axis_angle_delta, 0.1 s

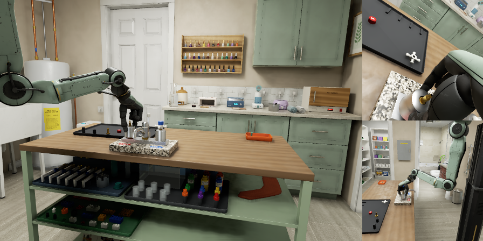R 533 -125 921, 0 0 -100, 100 1 0, 26, tips 20 25 149, 20 86 150, 8 54 76, -14 52 67. Base. Camera -340 -804 1143, 89 42 -17, 43 -90 2

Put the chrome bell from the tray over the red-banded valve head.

position: 0.0 0.0 -0.5; rotation: -0.47 -0.88 -0.10 0.1; gripper: 1.1; thumb: 0.2 1.9 -0.4; index: 0.3 -1.9 -0.4; middle: 0.0 0.0 0.0; ring: 0.0 0.0 0.0
base: 0.0 0.0 0.0
